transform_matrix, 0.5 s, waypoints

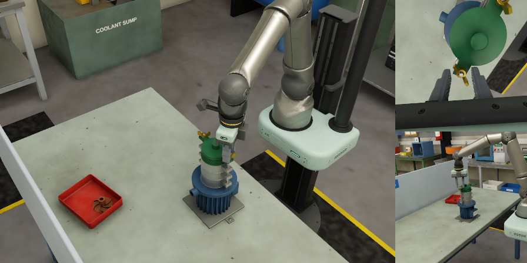R 499 123 281, 0 0 -100, -89 -46 0, 33. Base. Camera 1121 710 1117, -49 -57 -66, -76 65 1
matrix: 0.458 -0.889 0.000 0.499 -0.889 -0.458 0.001 0.123 -0.001 0.000 -1.000 0.281; gripper: 0.033
base: 0.000 0.000 0.000

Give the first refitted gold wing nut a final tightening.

matrix: 0.458 -0.889 0.000 0.475 -0.889 -0.458 0.001 0.119 -0.001 0.000 -1.000 0.353; gripper: 0.108
